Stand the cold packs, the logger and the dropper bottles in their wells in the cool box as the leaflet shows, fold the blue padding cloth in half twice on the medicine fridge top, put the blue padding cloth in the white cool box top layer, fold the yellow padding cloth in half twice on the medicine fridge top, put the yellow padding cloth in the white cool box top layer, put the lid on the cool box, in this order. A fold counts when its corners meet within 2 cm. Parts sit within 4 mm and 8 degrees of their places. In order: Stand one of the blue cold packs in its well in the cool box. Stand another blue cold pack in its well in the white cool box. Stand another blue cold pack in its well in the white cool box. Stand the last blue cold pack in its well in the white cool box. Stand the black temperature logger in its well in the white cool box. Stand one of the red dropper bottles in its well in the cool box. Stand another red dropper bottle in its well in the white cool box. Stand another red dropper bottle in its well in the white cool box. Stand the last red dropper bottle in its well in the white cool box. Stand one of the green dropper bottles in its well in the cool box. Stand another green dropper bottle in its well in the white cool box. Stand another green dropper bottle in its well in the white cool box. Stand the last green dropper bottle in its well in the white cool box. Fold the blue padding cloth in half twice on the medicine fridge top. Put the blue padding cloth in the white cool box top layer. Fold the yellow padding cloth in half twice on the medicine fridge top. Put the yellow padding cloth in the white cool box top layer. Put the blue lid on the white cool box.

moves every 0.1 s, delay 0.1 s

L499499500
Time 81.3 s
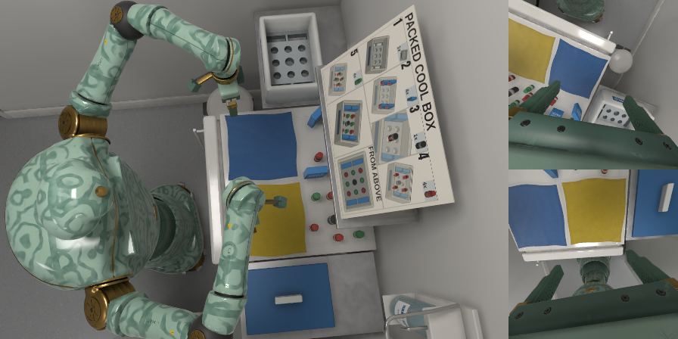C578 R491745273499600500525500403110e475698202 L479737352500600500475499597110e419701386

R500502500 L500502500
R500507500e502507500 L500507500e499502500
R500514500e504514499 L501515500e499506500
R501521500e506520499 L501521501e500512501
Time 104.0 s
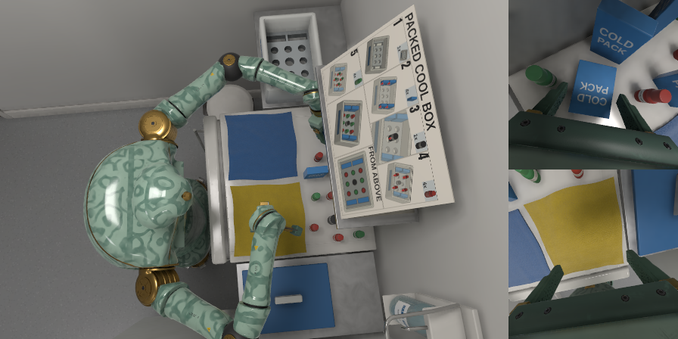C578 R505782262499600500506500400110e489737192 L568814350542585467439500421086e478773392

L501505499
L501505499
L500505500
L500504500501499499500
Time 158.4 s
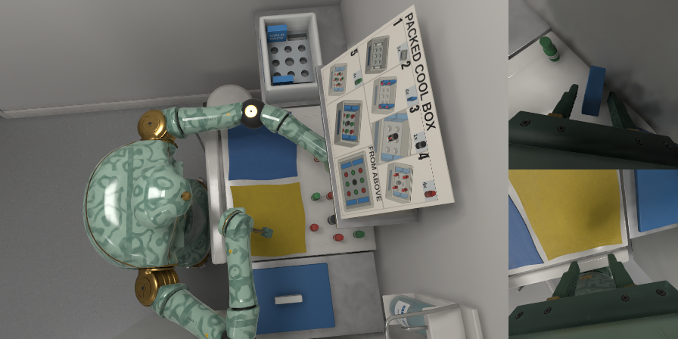C578 R485785260499600500506500400050e487737188 L584803332545581537563501422052e496761347

L502500502
hold
hold
hold
L499499500500500500460
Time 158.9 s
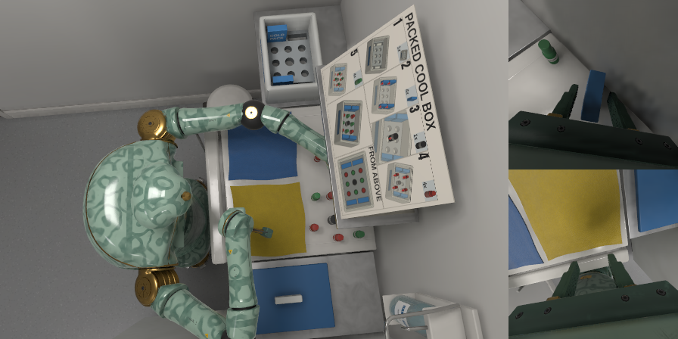C578 R485785260499600500506500400050e487737188 L585804333545581537563501422052e496762346

L499499500500500500460
L500499500500500500460
L500499500500500500477
hold
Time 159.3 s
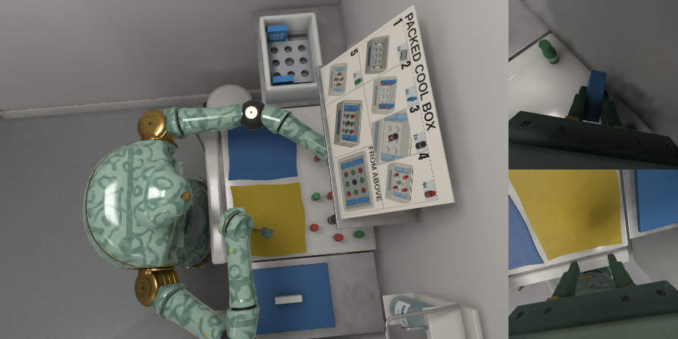C578 R485785260499600500506500400050e487737188 L585804333545581537563501422023e497762346

hold
L492495501
L484491505500502500500
R498499500 L477491515499506499500
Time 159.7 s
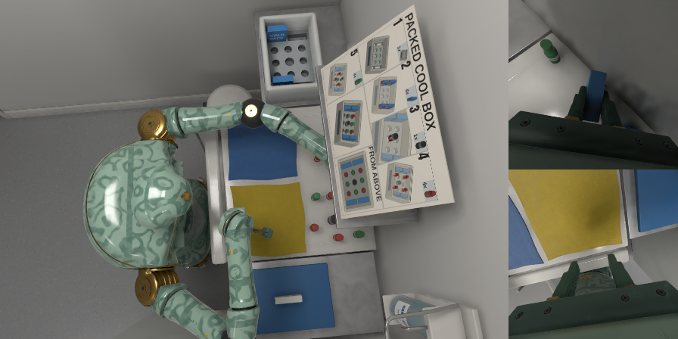C578 R485785260499600500506500400050e487737188 L584803333545581537563501422024e496761347

L473495525499510500500
L470498529500511500500
L469498527500511500500
L466498522500510500500
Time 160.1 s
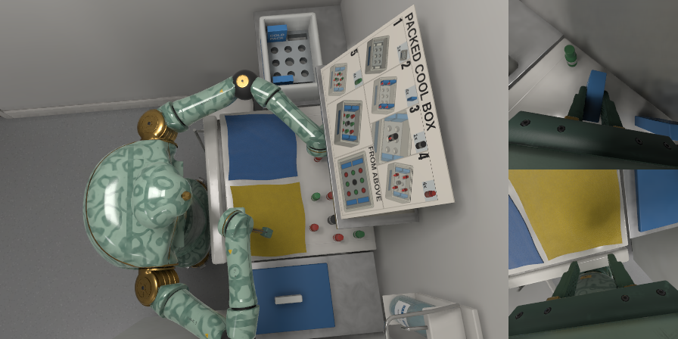C578 R485785260499600500506500400050e487737188 L572801342551580530551500414024e490758369

L464497519500509501500
L461497516500508501500
L460498513500508501500
L460496511500507500500
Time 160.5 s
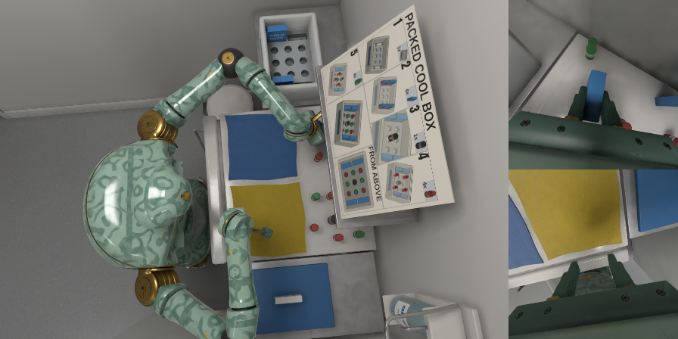C578 R485785260499600500506500400050e487737188 L557801349555581523539500408024e479757387

L461493510500507500500
L462487508500508500500
L463480505500508501500
L467474502500507501500
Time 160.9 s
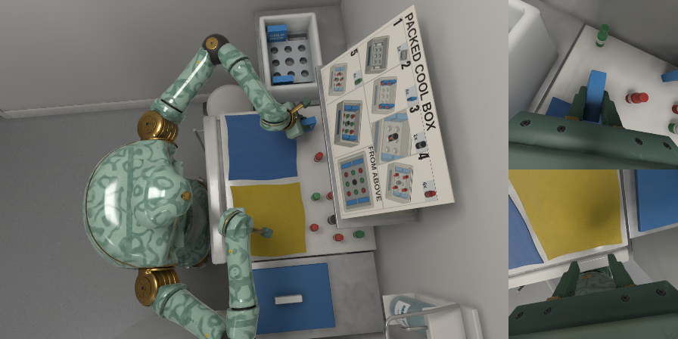C578 R485785260499600500506500400050e487737188 L541797352557580516528500404024e467757399

L470470500500506501500
L473467501500506500500
L476465502500506500500
L480463504500506500500
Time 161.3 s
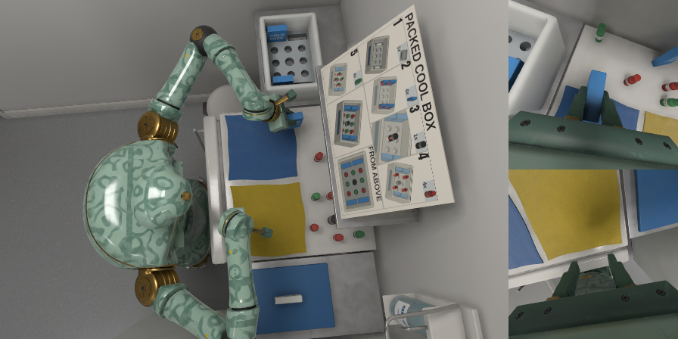C578 R485785260499600500506500400050e487737188 L529785353558581511519500402024e458754404

L484461506499505500500
L489459509499504500500
L493459512499503500500
L497465519499503500500
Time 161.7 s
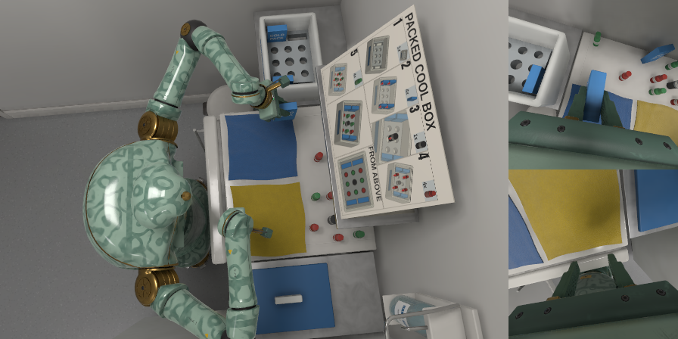C578 R485785260499600500506500400050e487737188 L523769356558581506512499401024e451750406

L500471526
L504481534500501499500
L507490538
L510495540
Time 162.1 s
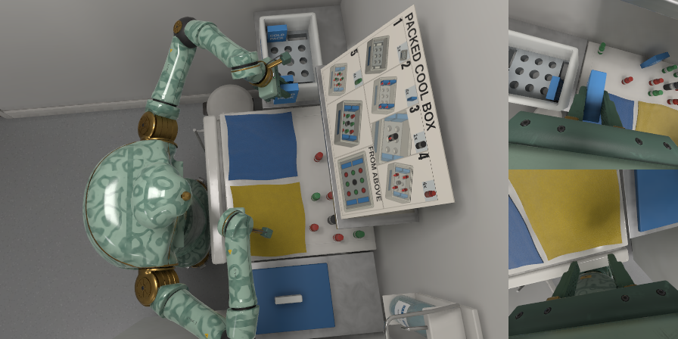C578 R485785260499600500506500400050e487737188 L524759368559581504510498400024e446749408

L511497539
L513500538
L516504536
L521509531
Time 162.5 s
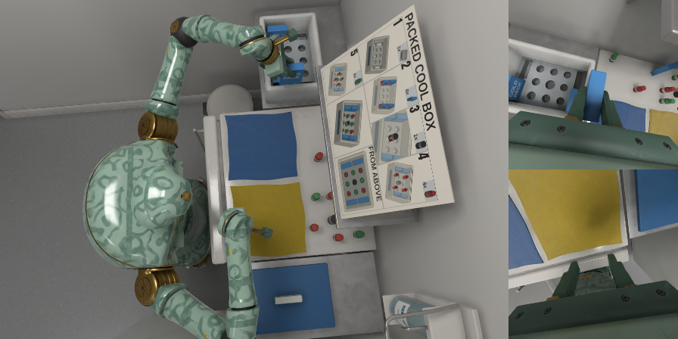C578 R485785260499600500506500400050e487737188 L529759384559581504510498401024e443753411

L526514525
L526515518500500499500
L524514513
L517510508e507500497
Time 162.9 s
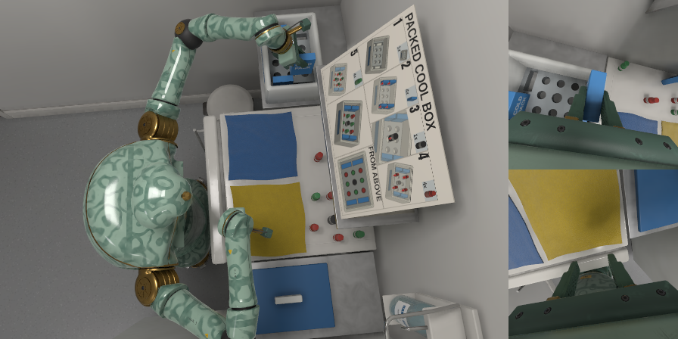C578 R485785260499600500506500400050e487737188 L539765395559581504510498401024e446755410

L511507505e504499498
L505502502
hold
L499499499
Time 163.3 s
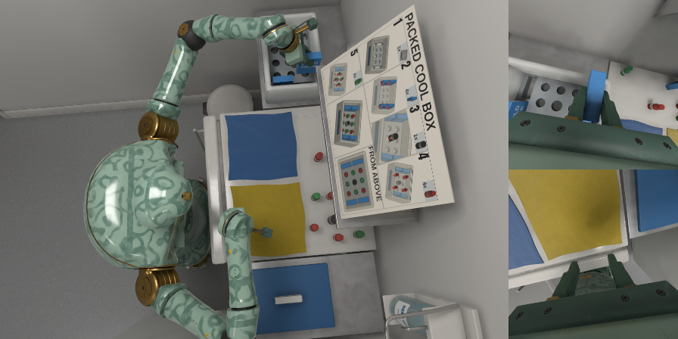C578 R485785260499600500506500400050e487737188 L543768397559581504510498401024e448755410

hold
hold
hold
L499504499
L500512498
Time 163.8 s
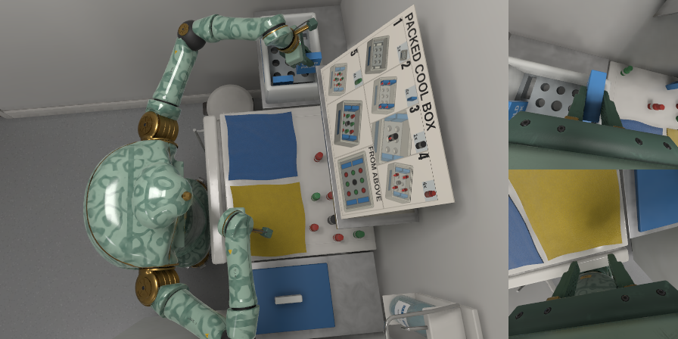C578 R485785260499600500506500400050e487737188 L543768397559581504510498401024e448755410

L500520498
L500525498
L500526497
L500526497
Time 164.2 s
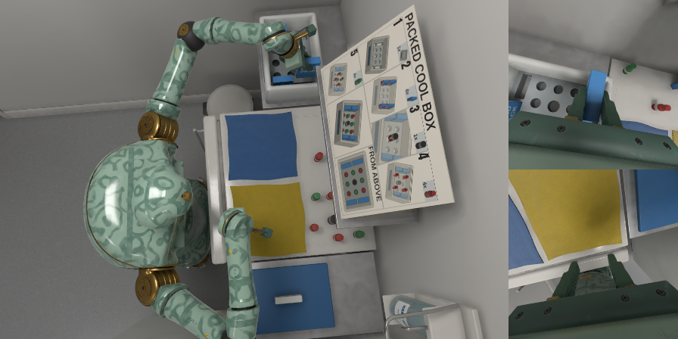C578 R485785260499600500506500400050e487737188 L544776396559580504510498401024e447759411

L500524497
L500521497
L500515498
L499509499
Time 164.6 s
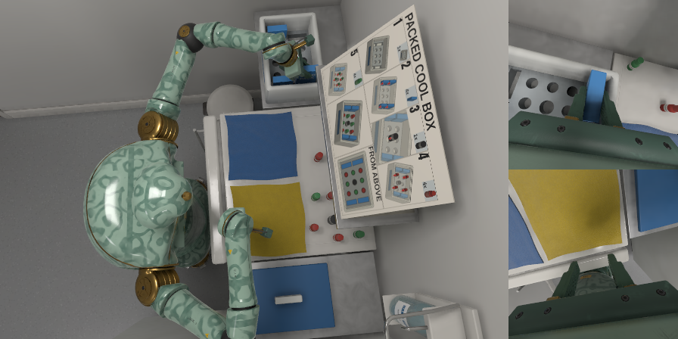C578 R485785260499600500506500400050e487737188 L544785395559580504510498401024e446763412

L499504500
hold
hold
hold
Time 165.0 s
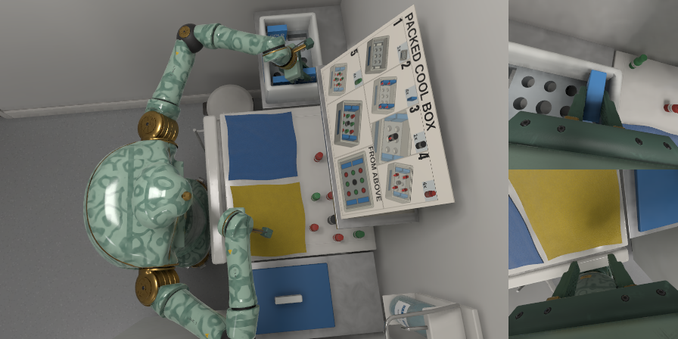C578 R485785260499600500506500400050e487737188 L544789395559580504510498401024e445764413

L499499499
L498500499
L498501499
L499501500
L499501500
L499502500
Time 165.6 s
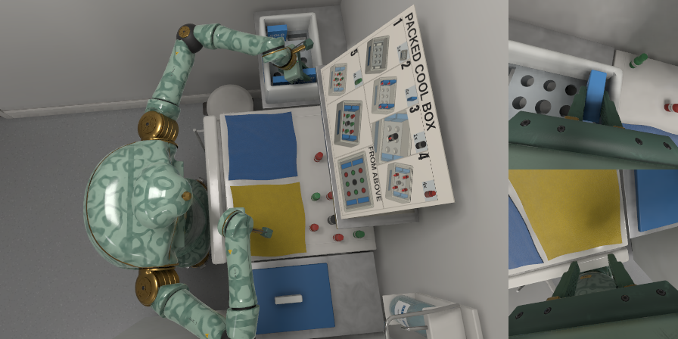C578 R485785260499600500506500400050e487737188 L544790395559580504510498401024e445764413

L499502500
L500502500
L500502499
L499503499
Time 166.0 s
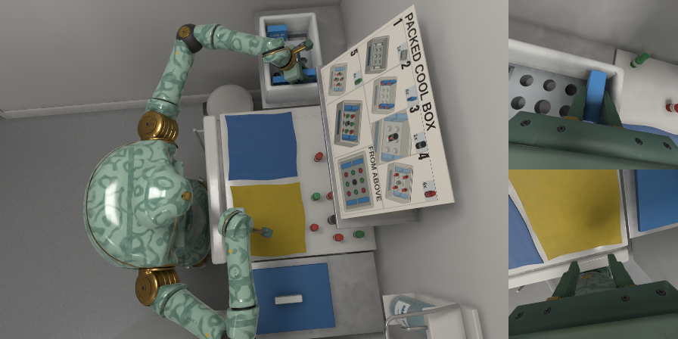C578 R485785260499600500506500400050e487737188 L544791395559580504510498401024e445765413

L499503500
L499502500
L499502500
L499502500
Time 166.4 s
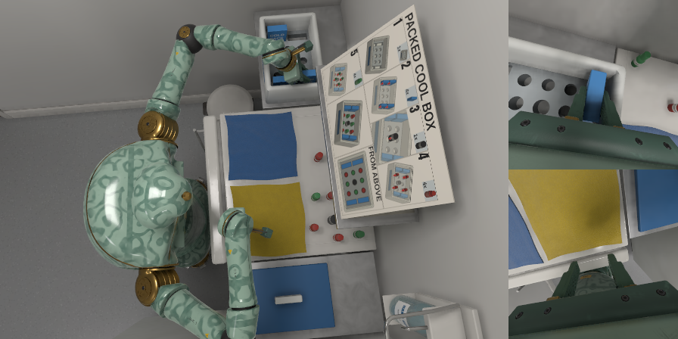C578 R485785260499600500506500400050e487737188 L544793395559581504510498401024e445765413

L499502500
L499502500
L499502500
L499502500
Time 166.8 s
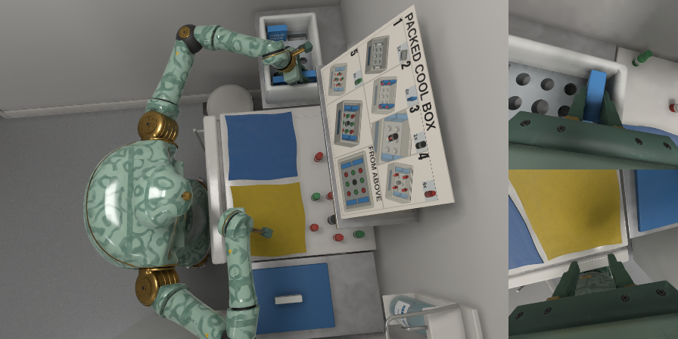C578 R485785260499600500506500400050e487737188 L544794395559580504510498401024e444766413

L499503500
L499503500
L499502500
L499502500500500500500
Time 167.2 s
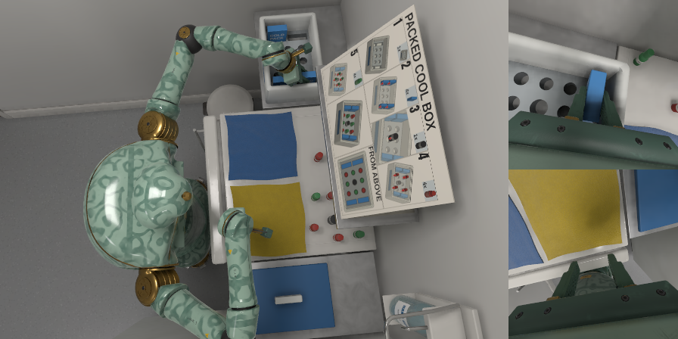C578 R485785260499600500506500400050e487737188 L544796395559580504510498400024e444766413

L499502500
L499502500
L499502500
L499503500
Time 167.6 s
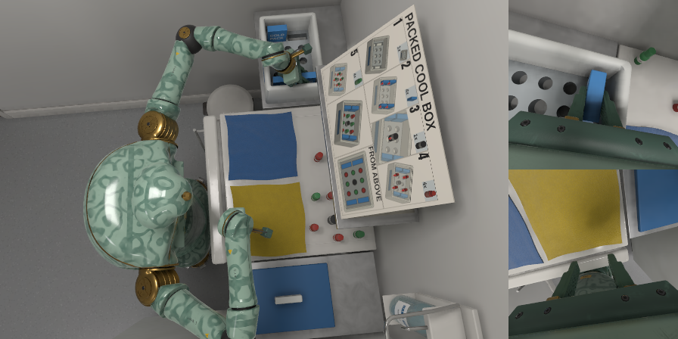C578 R485785260499600500506500400050e487737188 L544797395559581504510498400024e444767413

L499503500
L500502500
L500501500
hold
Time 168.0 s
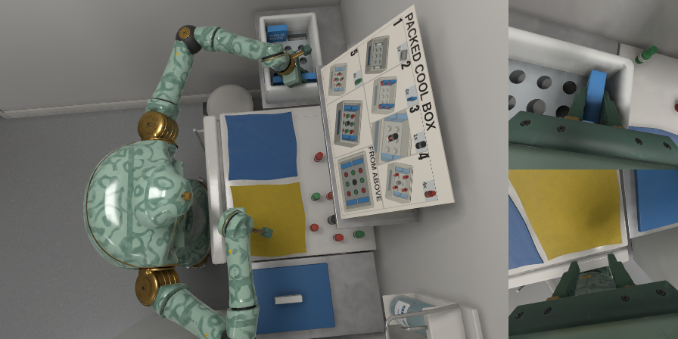C578 R485785260499600500506500400050e487737188 L544799395559581504510498400024e444767414

L499500500
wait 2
L499500500500500500510
L499500500500500500505
hold
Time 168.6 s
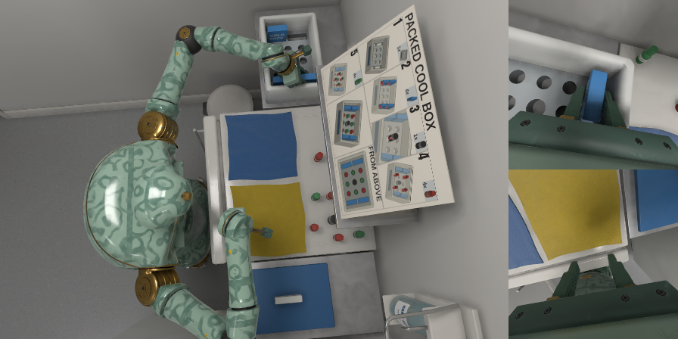C578 R485785260499600500506500400050e487737188 L544799395559580504510498401033e444767414

hold
hold
hold
L500497500
L500493500
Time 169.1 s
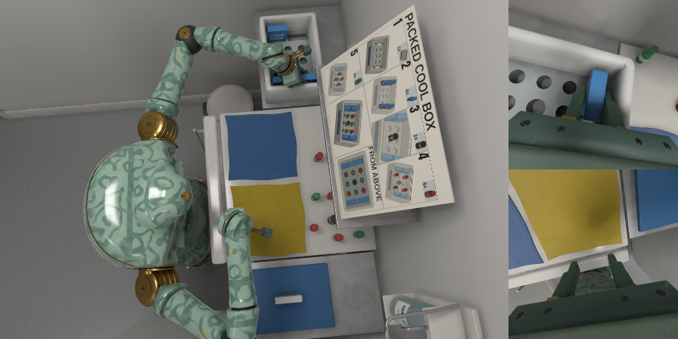C578 R485785260499600500506500400050e487737188 L544799395559581504510498400029e444768414

L499490500
L499488500
L499486500
L499483500
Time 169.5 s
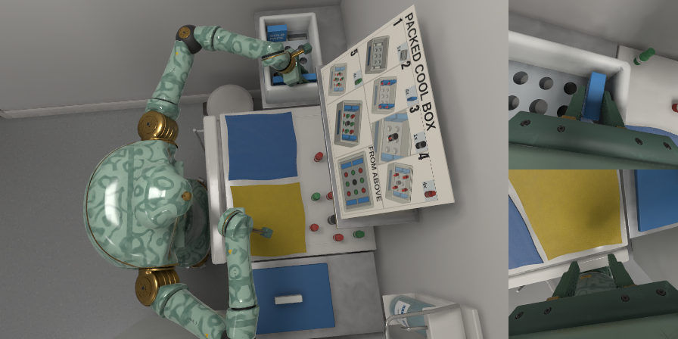C578 R485785260499600500506500400050e487737188 L544796395559580504510498400029e444767413

L500481500e502490498
L500482500
L499488499
hold
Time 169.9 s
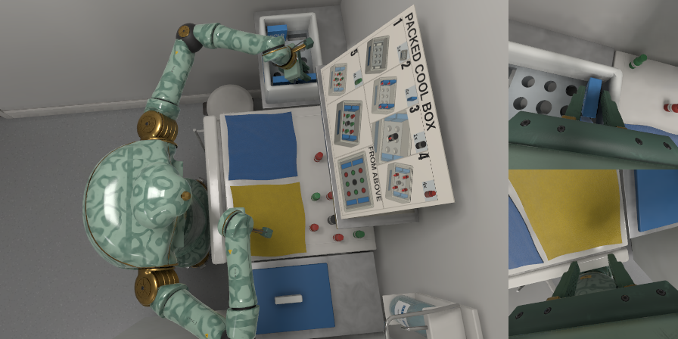C578 R485785260499600500506500400050e487737188 L544788395559580504510498400029e445763413

L500499500
hold
L499497500
L496491500
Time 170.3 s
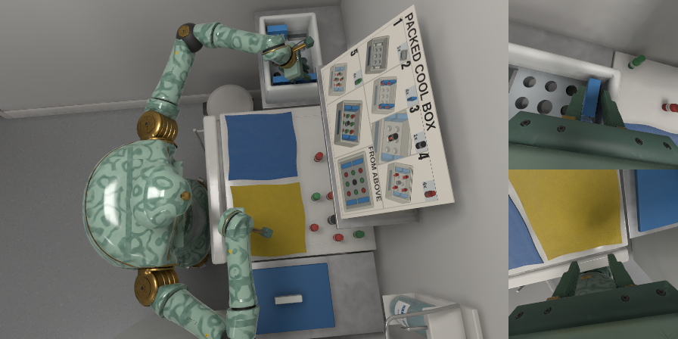C578 R485785260499600500506500400050e487737188 L544788395559581504510498400029e445763412

L493484499
L487479492500502500500
L483479484500504500500
L480486475501505499500
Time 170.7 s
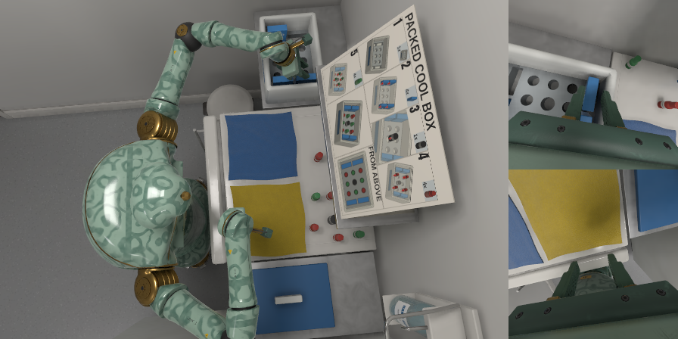C578 R485785260499600500506500400050e487737188 L541782393559580503509498400029e444762413

L480495469501506499500
L482501465501507499500
L485503464501508499503
L491507463500510498500
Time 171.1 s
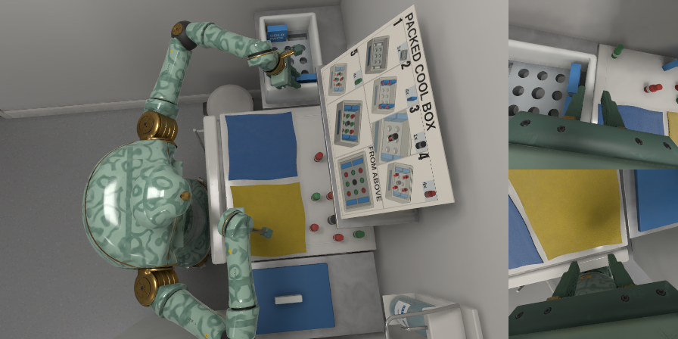C578 R485785260499600500506500400050e487737188 L533779381561579500500499400029e441761413

L498511462500512498504
L504515463499513498500
Re500501500 L509518464499513499503e513500495
L511518465499513498500e515499494
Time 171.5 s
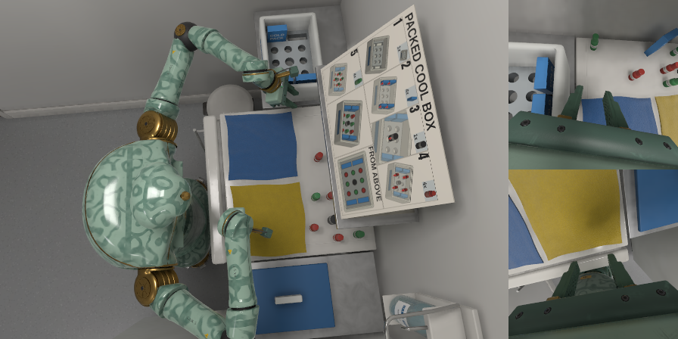C578 R485785260499600500506500400050e487737188 L532783365562578490484500401036e444762413

L512517466499513498504
L515516467499514498500
L518515469499514498503
L523513471499515498500
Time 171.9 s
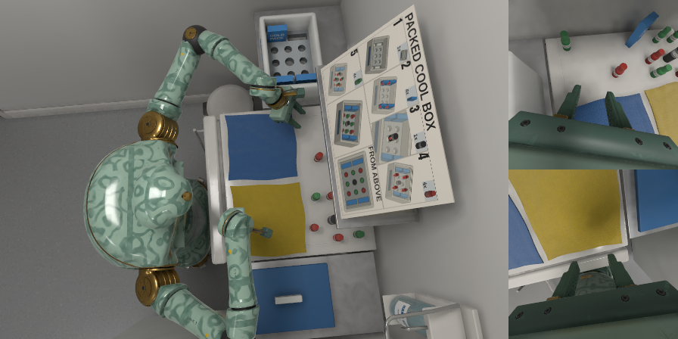C578 R485785260499600500506500400050e487737188 L538791351561576478466500406043e452763410

L526510473499516499500
L529508475499517499500
L530507477499517499500
L531507477499517499500
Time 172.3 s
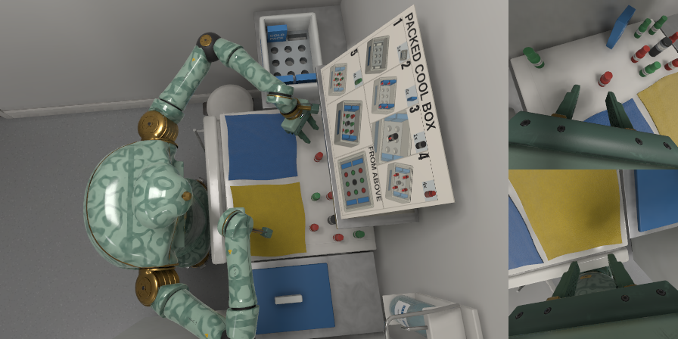C578 R485785260499600500506500400050e487737188 L549796340555575464445500416046e463764404

L530506476499516499500
L529505475499512499500
L529504474499509499500
L528503474500508499500
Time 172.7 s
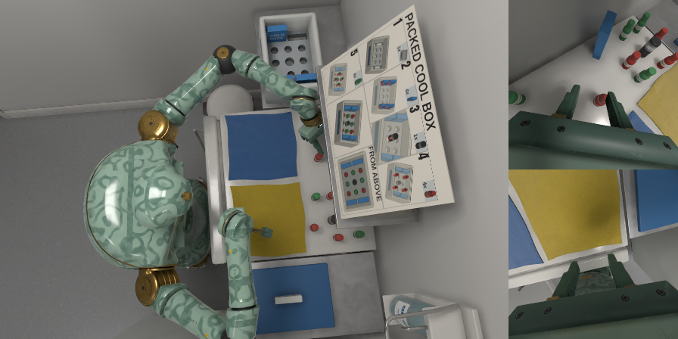C578 R485785260499600500506500400050e487737188 L562799330546575452428499430046e476766394

L527503474500507499500
L525502475500506499500
L522502478500505499500
L515501484500504499500
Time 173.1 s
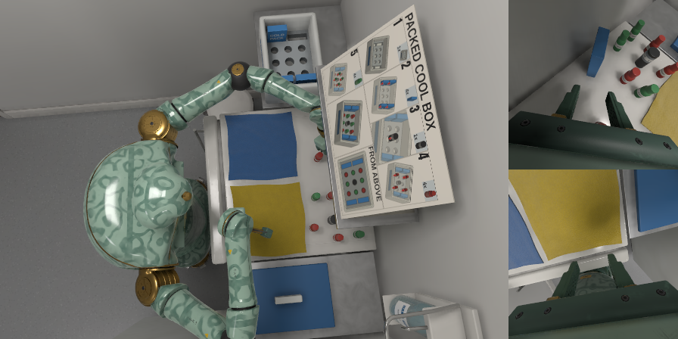C578 R485785260499600500506500400050e487737188 L573800319541575447421499438046e487768380

L510500490500503499500
hold
L501499499
hold
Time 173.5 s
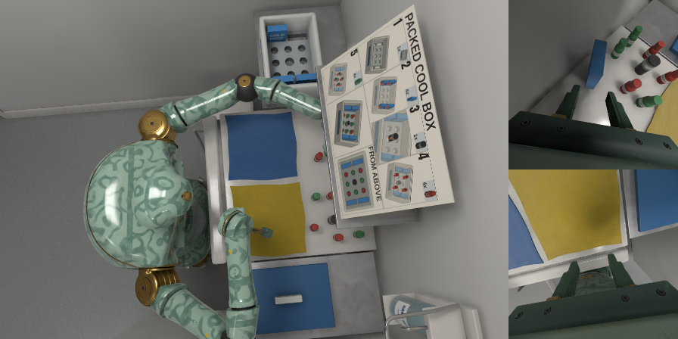C578 R485785260499600500506500400050e487737188 L578801315538574445418500442046e491768372

hold
L503500497
L506501492
L508502488
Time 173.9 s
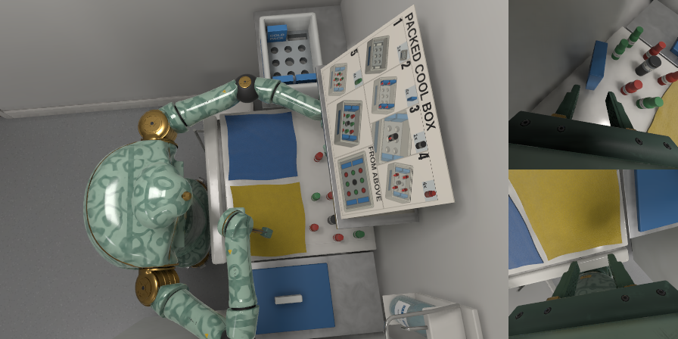C578 R485785260499600500506500400050e487737188 L579801314539574445418500442046e491768371

L510502485
L511502484500499500500
L511502484
L510502486
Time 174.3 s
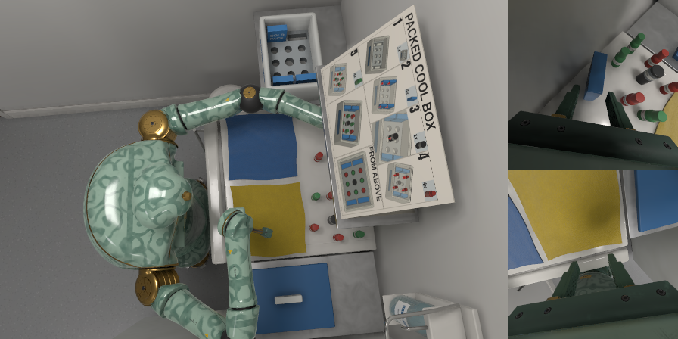C578 R485785260499600500506500400050e487737188 L584802308539575446419499442046e494769362

L509502488
L506501491
L504500494499499499500
hold
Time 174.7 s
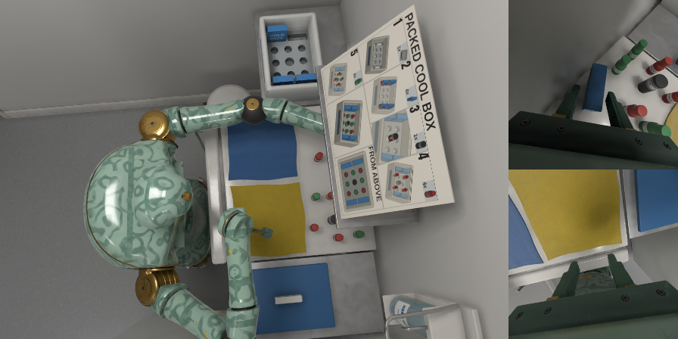C578 R485785260499600500506500400050e487737188 L587804304539575446419499441046e497769353

hold
L499499500
hold
hold
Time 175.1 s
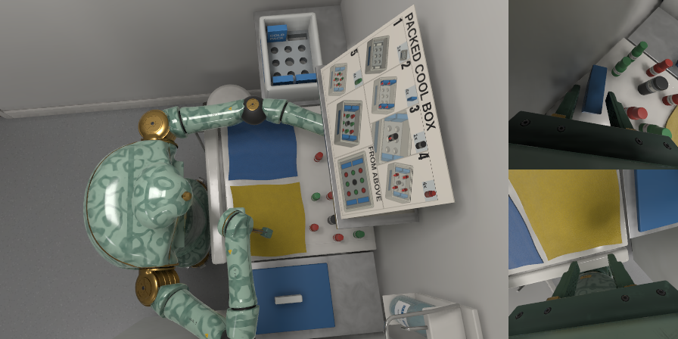C578 R485785260499600500506500400050e487737188 L588804303540574445419500441046e497769353

L500499500500500500460
L500499500500500500460
L499499500500500500465
L499499500
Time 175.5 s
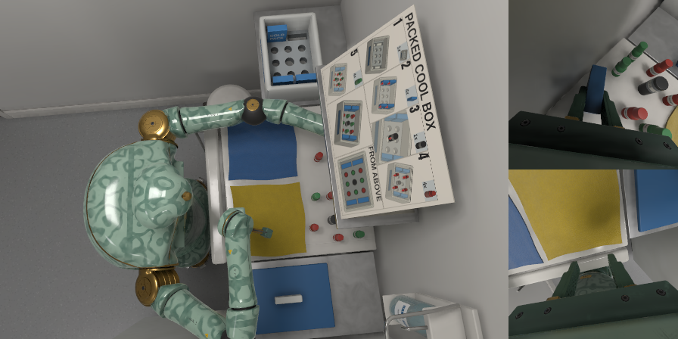C578 R485785260499600500506500400050e487737188 L588804303540574446419500441023e497769353

hold
hold
L494493504
L489488511501498500500
L484488523501494500500
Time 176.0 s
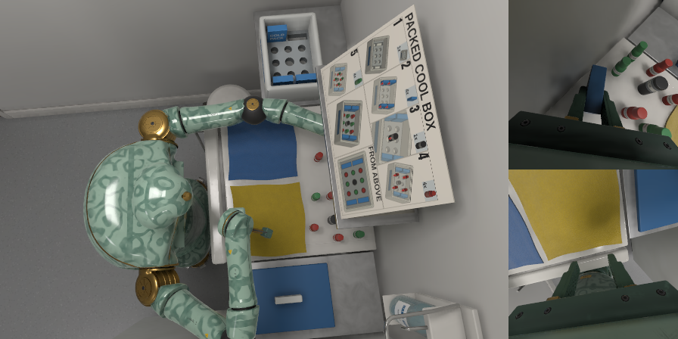C578 R485785260499600500506500400050e487737188 L587803303540574446419500441024e496769354

L481492532501489500500
L481495537500486500500
L482496538500486500500e478490543
L484497540500485501500
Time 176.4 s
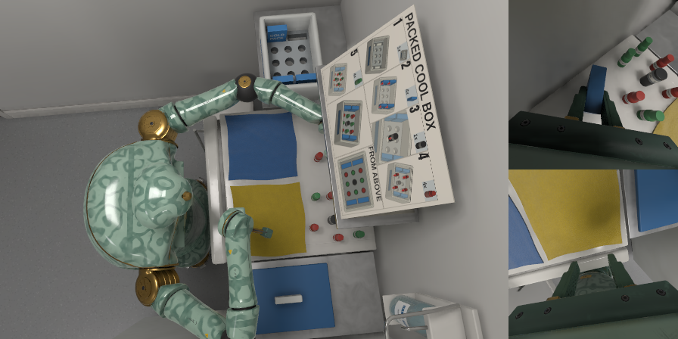C578 R485785260499600500506500400050e487737188 L580799315547574453429501430024e490766373

L486497541500484500500
L487498541500483500500
L485498540500483500500
L480497537500483500500
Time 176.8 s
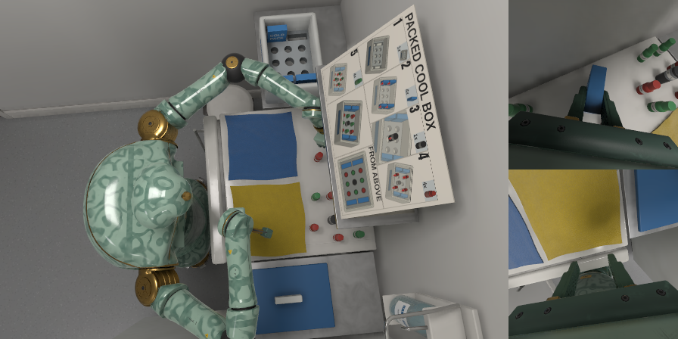C578 R485785260499600500506500400050e487737188 L574799332557574465447501415024e480763388

L475497532500483500500
L469497526501484501500
L465497521501484501500
L462497517500485500500
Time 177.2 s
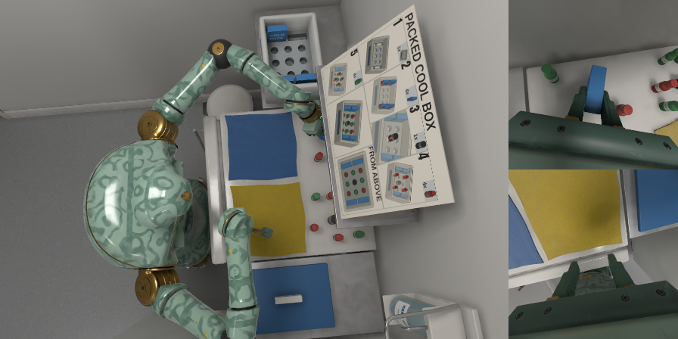C578 R485785260499600500506500400050e487737188 L563798345564574479469500405024e469761398

L461496514500485500500
L462491513500486500500
L464485511501487501500
L466478508501489501500
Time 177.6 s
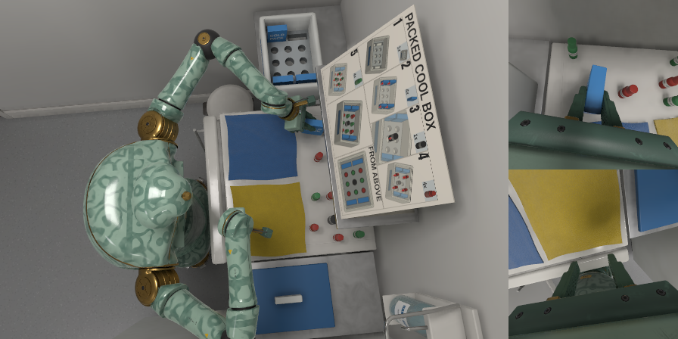C578 R485785260499600500506500400050e487737188 L547796351567574493490500401024e459759405

L469473506500491501500
L473469505500493500500
L475466505501494500500e487483501
L479464505501495500500
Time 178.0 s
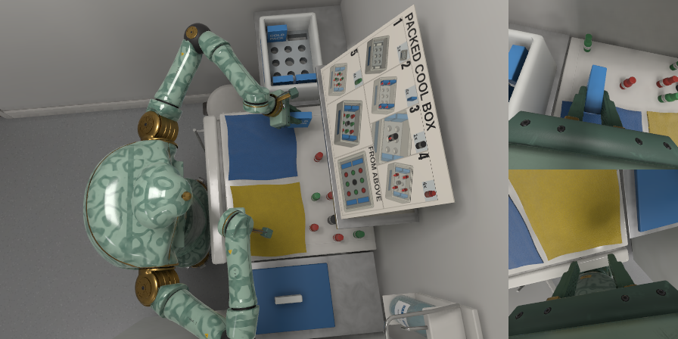C578 R485785260499600500506500400050e487737188 L534786354567574502503500400024e452756408

L482462507502496501500
L486461510
L489461512502499500500
L493464518502500500500e493497502
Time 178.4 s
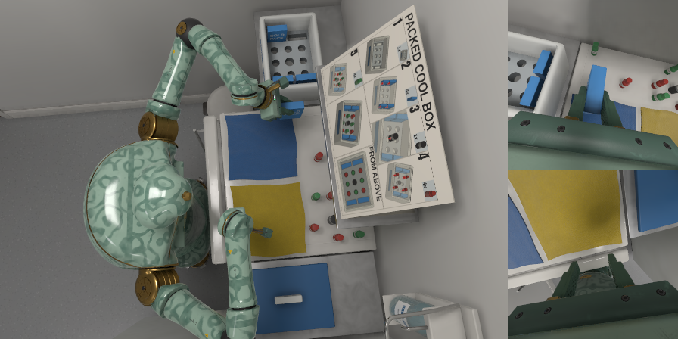C578 R485785260499600500506500400050e487737188 L527773356567574507509502400024e447749408

L497469525503500500500e494501503
L502479532e493508506
L505487537
L507494540
